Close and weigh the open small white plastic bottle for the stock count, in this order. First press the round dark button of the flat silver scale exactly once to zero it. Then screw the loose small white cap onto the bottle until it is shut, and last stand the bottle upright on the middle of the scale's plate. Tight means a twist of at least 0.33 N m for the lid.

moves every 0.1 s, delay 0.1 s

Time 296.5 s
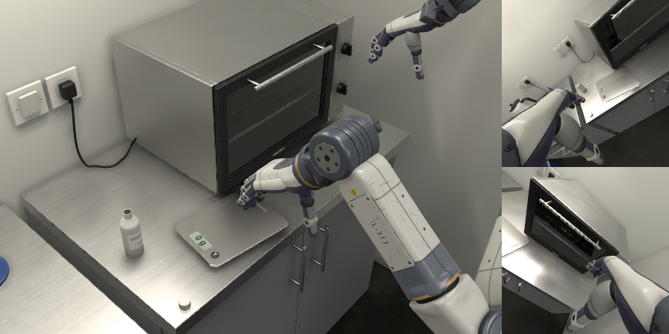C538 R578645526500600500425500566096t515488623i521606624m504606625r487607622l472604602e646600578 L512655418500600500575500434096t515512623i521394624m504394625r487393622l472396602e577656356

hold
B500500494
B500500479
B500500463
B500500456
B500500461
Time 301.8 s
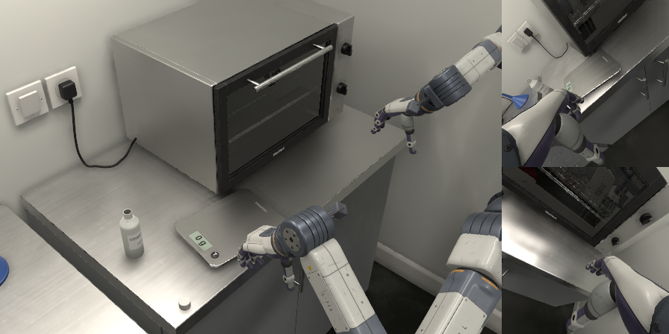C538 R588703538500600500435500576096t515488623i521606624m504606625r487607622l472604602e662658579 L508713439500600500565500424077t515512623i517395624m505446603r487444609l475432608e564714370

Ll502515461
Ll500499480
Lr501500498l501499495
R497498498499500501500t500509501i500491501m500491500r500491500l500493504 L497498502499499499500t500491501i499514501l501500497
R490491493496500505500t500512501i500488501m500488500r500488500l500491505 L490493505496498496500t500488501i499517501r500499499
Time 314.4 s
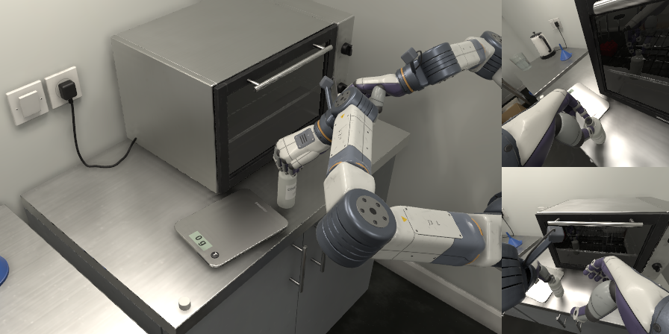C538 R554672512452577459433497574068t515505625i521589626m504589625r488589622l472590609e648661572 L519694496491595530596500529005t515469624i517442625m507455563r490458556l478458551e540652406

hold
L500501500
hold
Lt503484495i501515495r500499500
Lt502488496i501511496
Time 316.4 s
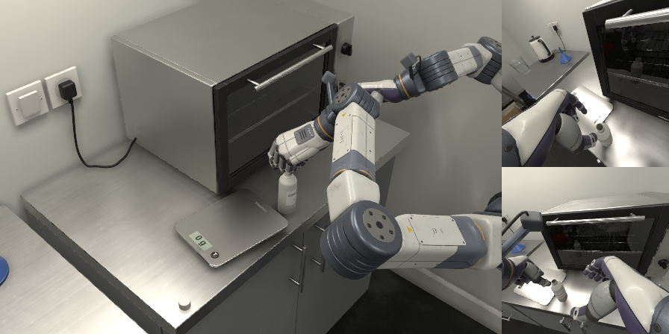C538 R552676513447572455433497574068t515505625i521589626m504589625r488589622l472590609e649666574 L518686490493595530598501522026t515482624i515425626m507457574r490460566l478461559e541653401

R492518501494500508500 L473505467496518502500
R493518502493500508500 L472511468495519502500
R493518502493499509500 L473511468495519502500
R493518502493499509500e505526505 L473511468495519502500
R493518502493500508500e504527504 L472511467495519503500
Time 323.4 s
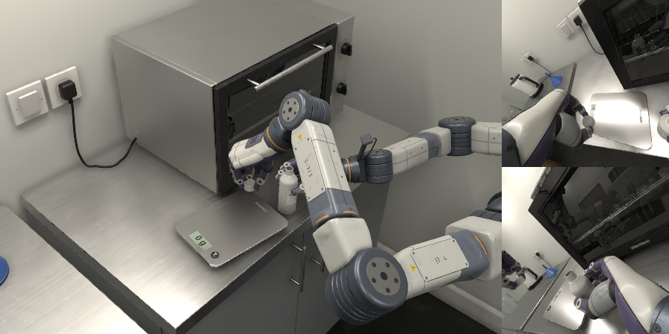C538 R520708498426520435433493574033t516522624i522570625m505571625r488569622l472566609e637715559 L499682470500600500598500480007t514468623i515437624m506455563r490457556l478458551e543666389

L526497534500481500500t505470487i506530486e498461534
L526497535500481499500t503471488i505529487
L526498535500482499500t503472488
L526498534500482500500t503473488i505528487
L524499531500483500500t504472488i503529486
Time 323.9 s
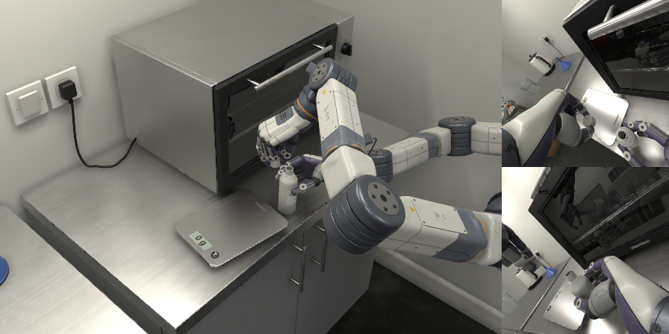C538 R520708498426520435433493574033t516522624i522570625m505571625r488569622l472566609e637715559 L513681489500600500599500514007t515468623i518437625m506455563r490457556l478458551e542646407

L518505523500487500500t504470487i504531485
L509514512501493500500t504471487i505530486e498498518
L503516504
L500510500
L500502500500500500500
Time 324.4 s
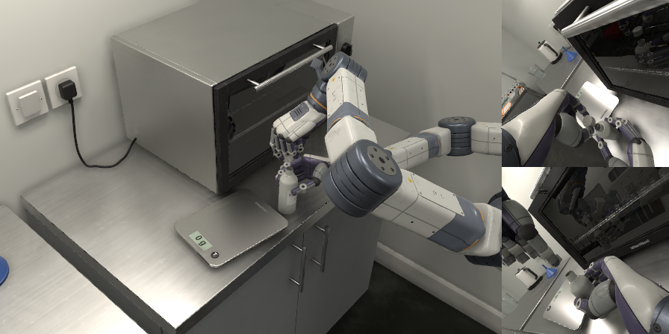C538 R520708498426520435433494574033t516522624i522570625m505571625r488569622l472566609e637715559 L519686497500600501596500529007t515468623i517437625m506455563r490457556l478458551e543639421

hold
hold
hold
L499500499
hold
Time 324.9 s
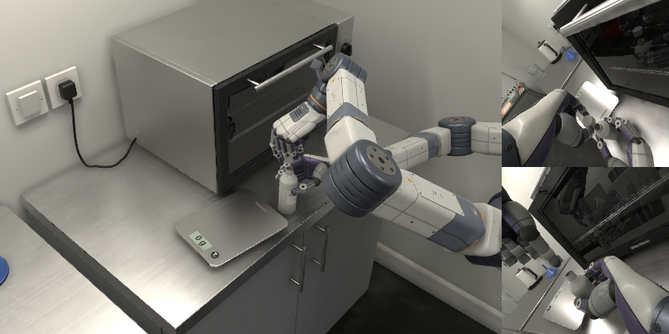C538 R520708498426520435433494574033t516522624i522570625m505571625r488569622l472566609e637715559 L519686497500600500596500529007t515468623i517437625m506455563r490457556l478458551e543639421

Lt505470487
hold
Rt501543482m500487496
hold
hold
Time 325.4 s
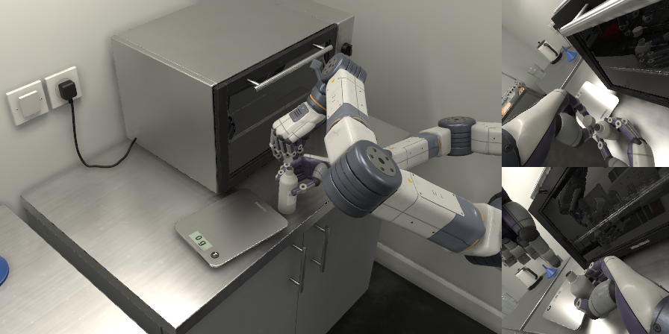C538 R520708498426520435433494574033t515522624i522570625m504571625r488569622l472566609e637715559 L519686497500600500596500529007t515468623i517437625m506455563r490457556l478458551e543639421

hold
L500501500
L501503500
L503505501
L504505501t506471487
L503505501
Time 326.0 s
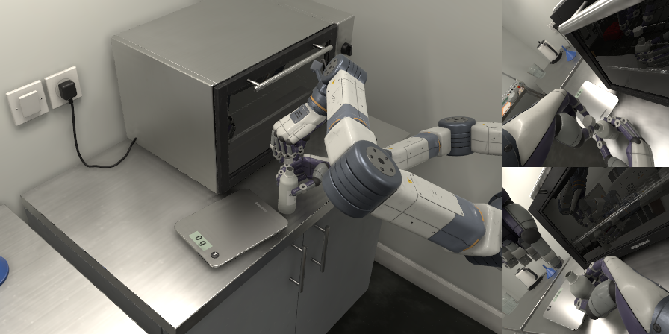C538 R520708498426520435433494574033t515522624i522570625m504571625r488569622l472566609e637715559 L520687497500600501596500529007t515468623i517437625m506455563r490457556l478458551e543639421

L501505500
L500505500
L500505500
L500506500t503470487i505531485
L500506500
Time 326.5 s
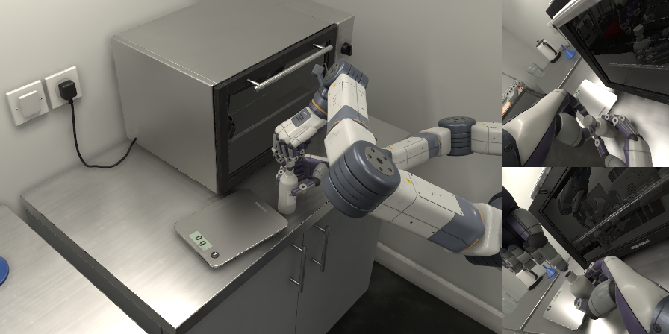C538 R520708498426520435433494574033t515522624i522570625m504571625r488569622l472566609e637715559 L520689497500600500596500529007t518468623i517437625m506455563r490457556l478458551e542640421

L500506500
L500505500t501471487i506529486
L500505500
L500504500t500472488i505528487
L500504500
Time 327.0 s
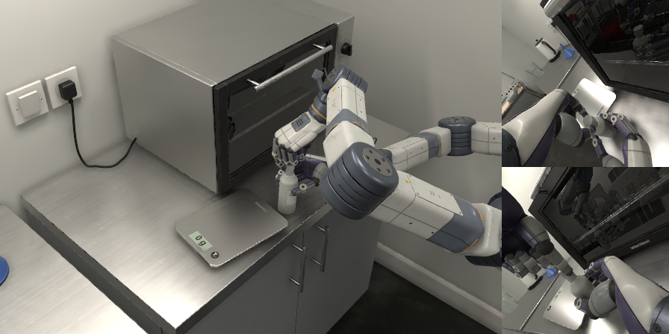C538 R520708498426520435433494574033t515522624i522570625m504571625r488569622l472566609e637715559 L520692497500600500596500529007t519468623i515437624m506455563r490457556l478458551e542640421

L500500500i505529487
Lt501471487i504531485
hold
hold
hold
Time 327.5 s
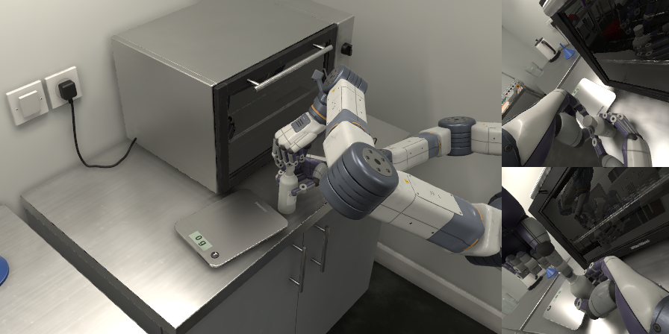C538 R520708498426520435433494574033t515522624i522570625m504571625r488569622l472566609e637715559 L520692497500600500596500529007t516468623i516437624m506455563r490457556l478458551e542640421

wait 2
L500501500
L500502500
L500502500
Rt504543482r501491497 L500502500
L500503500
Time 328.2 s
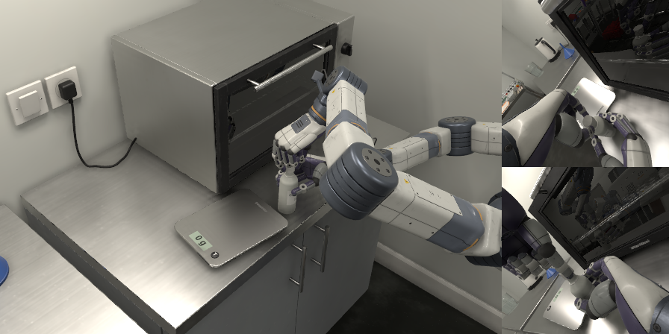C538 R520708498426520435433494574033t515522624i522570625m504571625r488569622l472566609e637715559 L520693497500600500596500529007t516468623i516437624m506455563r490457556l478458551e542641421

L500503500
L500502500
L500502500
L500503500
L500503500
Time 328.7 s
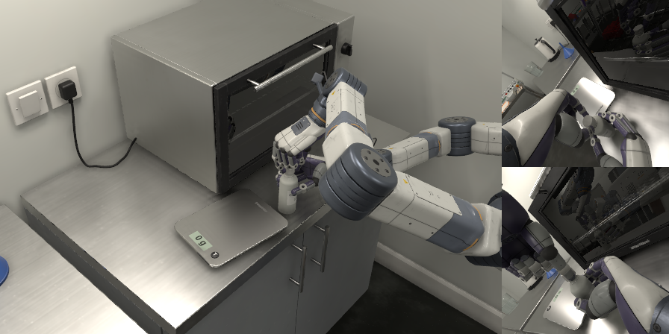C538 R520708498426520435433494574033t516522624i522570625m504570625r488569621l472566609e637715559 L520694497500600500596500529007t516468623i516437624m506455563r490457556l478458551e541641421

L500503500
L500503500
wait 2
L500501500
hold
L500501499
L499499500
L499500501
L500500502
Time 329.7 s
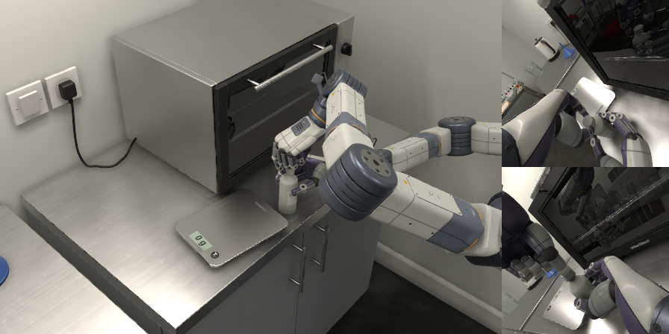C538 R520708498426520435433494574033t516522624i522570626m504570625r488569621l472566609e637715559 L520694497500600500596500529007t516468623i516437624m506455563r490457556l478458551e541641421

L501499502
L502499501
L501501500
L501502500
L500503500
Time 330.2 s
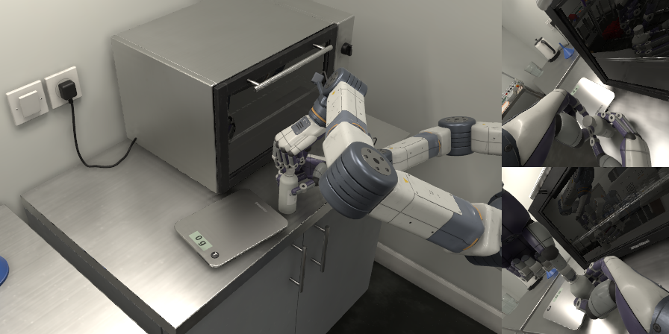C538 R520708498426520435433494574033t516522624i522570626m504570625r488569621l472566609e637715559 L521694497500600500596500529007t516468623i516437624m506455563r490457556l478458551e541641421

L500503500
hold
L500502500
L501501500
L501501499
L501500499
L500499498
L500500499
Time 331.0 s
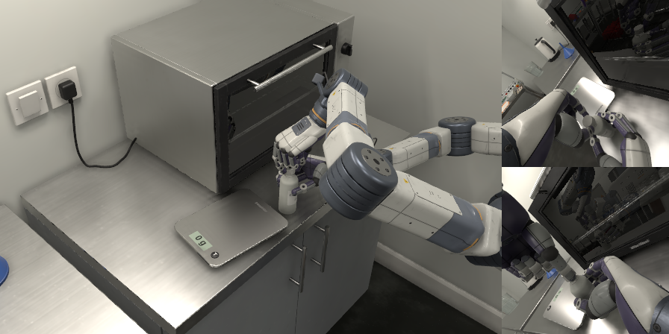C538 R520708498426520435433494574033t516522624i522570625m504570625r488569621l472566609e637715559 L521694497500600500596500529007t516468623i516437624m506455563r490457556l478458551e541641421

Rt502543481m500487495r500493498 L500501500
L500502501
L500503500
hold
hold
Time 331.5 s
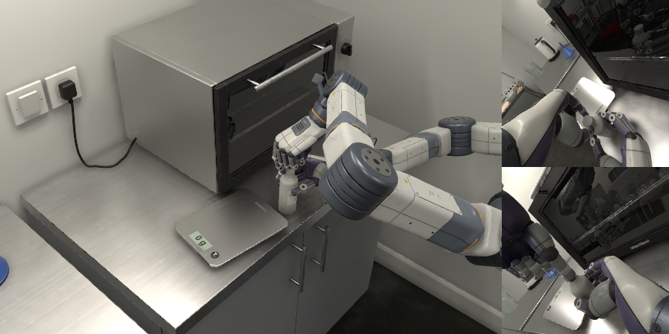C538 R520708498426520435433493574033t515522624i522570625m504570625r488569621l472566609e637715559 L521695497500600500596500529007t516468623i516437624m506455563r490457556l478458551e541641421

hold
L499501499
L498501499
L498500499
L498499500
L498500501
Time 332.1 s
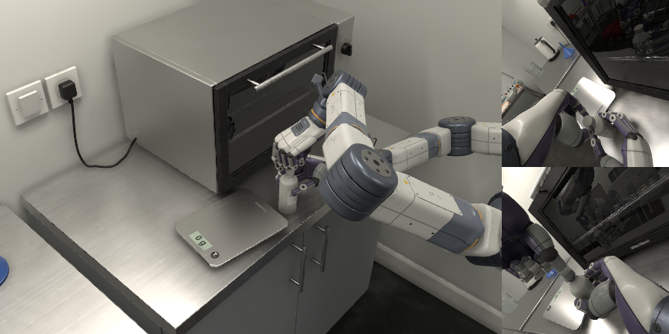C538 R520708498426520435433493574033t515522624i522570626m504570625r488569621l472566609e637715559 L520695497500600500596500529007t516469623i516437624m506455563r490457556l478458551e541641421

L499499501
L499499501
L500500501
L500501501
L500502501
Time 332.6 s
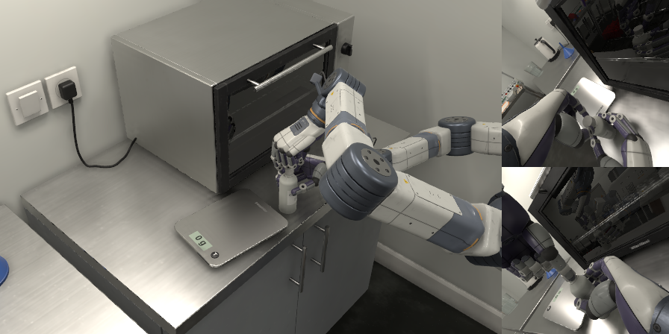C538 R520708498426520435433494574033t515522624i522570626m504570625r488569621l472566609e637714559 L520694497500600500596500529007t516469623i516437624m506455563r490457556l478458551e541641421

L500503500t503471488i505529486
hold
L499503500
L499502500
L499500501
L500501501
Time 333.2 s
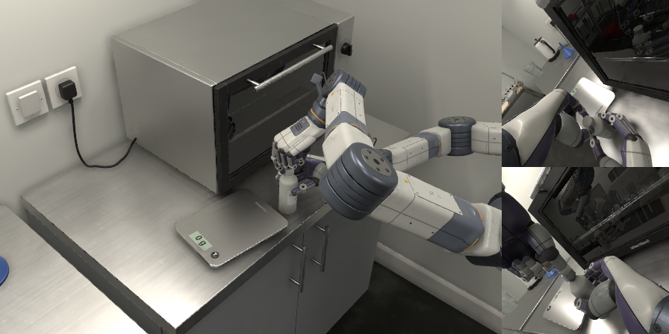C538 R520708498426520435433494574033t515522624i522570626m504570625r488569621l472566609e637715559 L520695497500600501596500529007t515469623i515438624m506455563r490457556l478458551e541641421

hold
L500502500
L500503500
hold
L500503500
L500502501
L501501502
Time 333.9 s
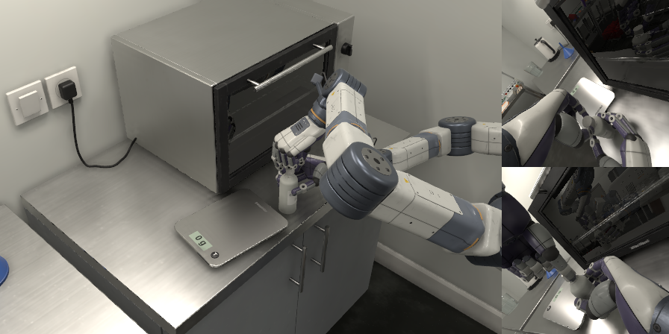C538 R520708498426520435433494574033t515522624i522570626m504570625r488569621l472566609e637715559 L520695497500600501596500529007t515469623i515438624m506455563r490457556l478458551e541641421

hold
L501500500
Rt502543482m501487495
L500501499
L500502500
